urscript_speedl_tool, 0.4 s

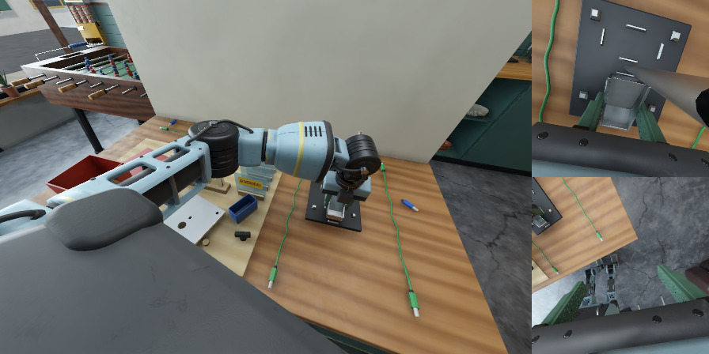R 393 114 17, -1 100 0, 85 0 -53, 110. L 213 473 356, 4 99 13, 96 -1 -27, 46. Base. Head 32 45. Camera 520, 0 71 70, 100 0 0

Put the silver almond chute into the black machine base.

speedl(in_tool([0.000, 0.000, 0.000, 0.00, 0.00, 0.00]), a=5) # right
rq_move(0) # right
speedl(in_tool([-0.002, 0.000, 0.028, 0.01, 0.01, -0.02]), a=5) # left
rq_move(172) # left
set_base([0.000, 0.000, 0.000])
set_head([0.00, 0.00])
